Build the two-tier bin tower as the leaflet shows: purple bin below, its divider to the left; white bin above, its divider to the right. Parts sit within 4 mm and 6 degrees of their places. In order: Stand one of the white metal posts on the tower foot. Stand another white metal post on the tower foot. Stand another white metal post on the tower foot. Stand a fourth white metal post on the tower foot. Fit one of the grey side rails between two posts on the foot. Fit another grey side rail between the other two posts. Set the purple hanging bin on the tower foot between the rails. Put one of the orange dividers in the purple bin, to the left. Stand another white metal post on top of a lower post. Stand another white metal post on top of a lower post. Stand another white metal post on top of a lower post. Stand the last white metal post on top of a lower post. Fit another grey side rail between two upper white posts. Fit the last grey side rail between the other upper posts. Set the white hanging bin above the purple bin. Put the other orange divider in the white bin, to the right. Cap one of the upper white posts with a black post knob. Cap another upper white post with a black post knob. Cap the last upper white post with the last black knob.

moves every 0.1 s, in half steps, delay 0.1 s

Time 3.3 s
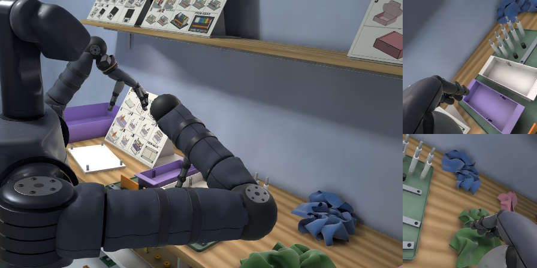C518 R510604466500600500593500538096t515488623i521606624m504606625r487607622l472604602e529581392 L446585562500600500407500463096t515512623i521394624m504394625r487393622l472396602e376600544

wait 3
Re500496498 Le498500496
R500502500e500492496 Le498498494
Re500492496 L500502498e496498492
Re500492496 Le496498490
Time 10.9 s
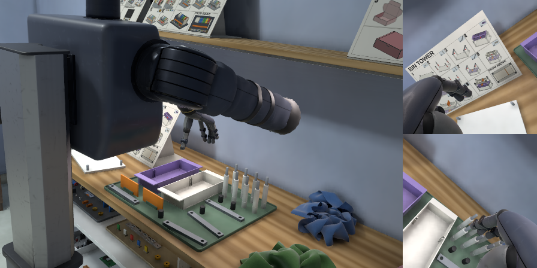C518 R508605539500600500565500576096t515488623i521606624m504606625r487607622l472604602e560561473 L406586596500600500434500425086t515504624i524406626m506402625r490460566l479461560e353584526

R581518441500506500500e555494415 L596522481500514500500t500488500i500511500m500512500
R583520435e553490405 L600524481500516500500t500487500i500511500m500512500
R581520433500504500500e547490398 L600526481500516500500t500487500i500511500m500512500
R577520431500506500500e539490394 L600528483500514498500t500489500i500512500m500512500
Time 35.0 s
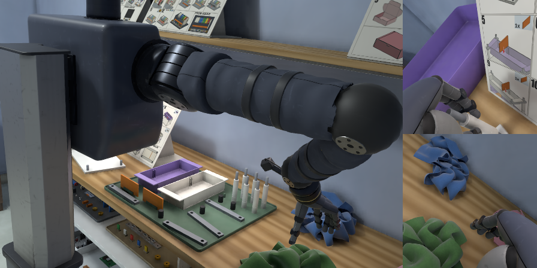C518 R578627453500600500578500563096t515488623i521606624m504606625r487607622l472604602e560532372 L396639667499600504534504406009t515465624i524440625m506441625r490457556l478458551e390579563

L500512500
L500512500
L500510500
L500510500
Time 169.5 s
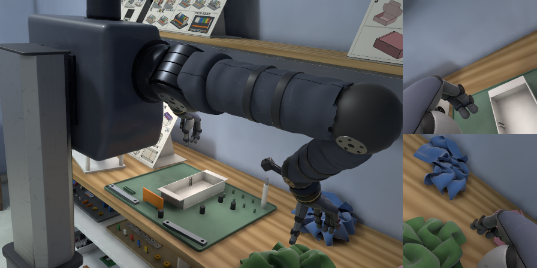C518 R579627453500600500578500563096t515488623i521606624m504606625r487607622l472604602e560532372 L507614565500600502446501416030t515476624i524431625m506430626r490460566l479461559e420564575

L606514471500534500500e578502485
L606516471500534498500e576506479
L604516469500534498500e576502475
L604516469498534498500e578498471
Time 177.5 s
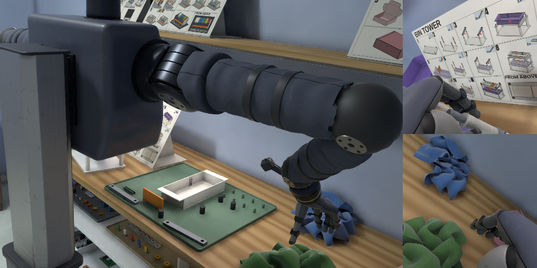C518 R578627453500600500578500563096t515488623i521606624m504606625r487607622l472604602e560532372 L430615614501600505485505401010t514465624i523440626m506440625r490457556l478458551e355538559

L500510500m500506498
L500510500
L500510500t501487496i498507498
L500512500m500507497
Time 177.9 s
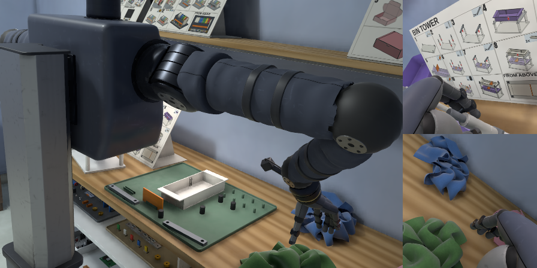C518 R578627453500600500578500563096t515488623i521606624m504606625r487607622l472604602e560532372 L430617614502600505485505401010t514465624i524440625m506440625r490457556l478458551e356539559

L500512500
L500512500i499507497
L500510500
hold
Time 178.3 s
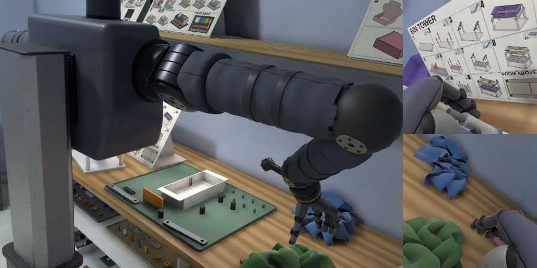C518 R578627453500600500578500563096t515488623i521606624m504606625r487607622l472604602e560532372 L430619614502600505485506401009t514465624i524440625m506440625r490457556l478458551e356540560

hold
Lt502486495m500507497
Li498507498
L500500502
hold
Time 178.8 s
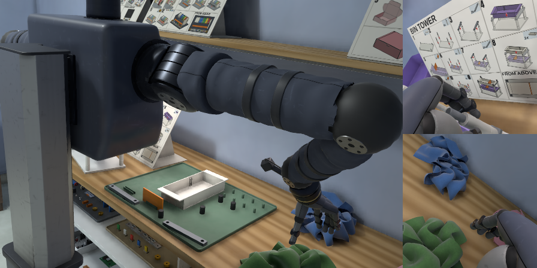C518 R578627453500600500578500563096t515488623i521606624m504606625r487607622l472604602e560532372 L430619614501600505485505401010t514464624i524440625m506440625r490457556l478458551e356540560

hold
L500502500
hold
L500500500
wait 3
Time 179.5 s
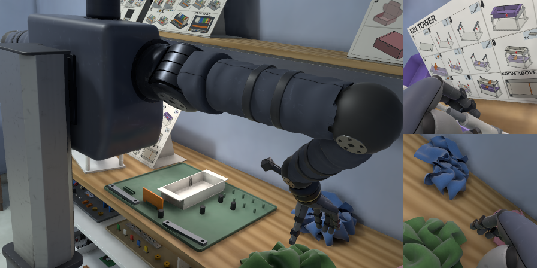C518 R578627453500600500578500563096t515488623i521606624m504606625r487607622l472604602e560532372 L430619614501600505485505401010t514464624i524440625m506440625r490457556l478458551e356540560

Lt501491497i499505498m500505498
L500504498t500498500i500501500m500501500
L498506498t500501500i500499500m500499500
Lt500502500i500497500m500497500
Lt500503500i500496500m500496500
Lt500505500i500495500m500494500r500500501l500500501
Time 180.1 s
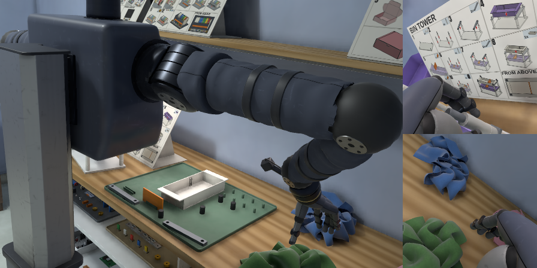C518 R578627453500600500578500563096t515488623i521606624m504606625r487607622l472604602e560532372 L430620614501600505485505401014t514467624i524438625m506438625r490457556l478458551e356540560

Lt501509500i500493500m500492500r500500503l501502503
Lm500494500r500501503l501502505
Lr500502506l500501503
Lr500501504l500501502
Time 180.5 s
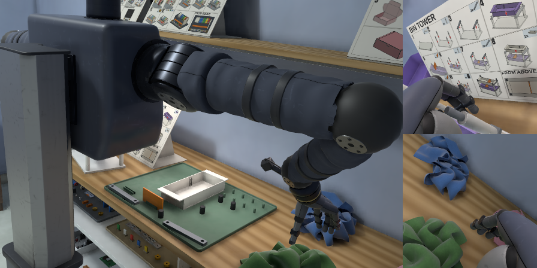C518 R578627453500600500578500563096t515488623i521606624m504606625r487607622l472604602e560532372 L430620614501600505485505401030t515475624i524430625m506430625r490458559l479460555e356540560

Lt500501500r499500504l500500502
Lr500500502
L500490500r500500502l500500502
L500464500r500500502l500500502
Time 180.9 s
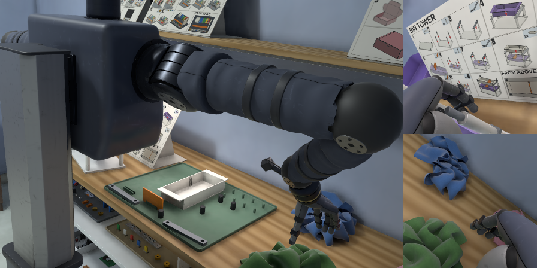C518 R578627453500600500578500563096t515488623i521606624m504606625r487607622l472604602e560532372 L430620614501600505485505401032t515476624i524430625m506430625r490459564l478460557e356540560

L502438498r500500502
L506418492500502500500r500501501
L516420482498504500500r500501501l501500501
L542462460498508500500
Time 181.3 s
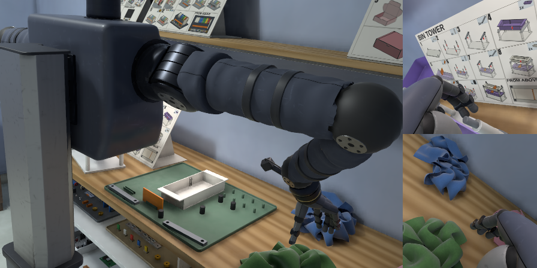C518 R578627453500600500578500563096t515488623i521606624m504606625r487607622l472604602e560532372 L431605613502600505484506401032t515476624i524430625m506430625r490459566l478460559e353535557

L563506439498510500500
L573528431498510500500
L573532429498510502500
L573534427500512502500
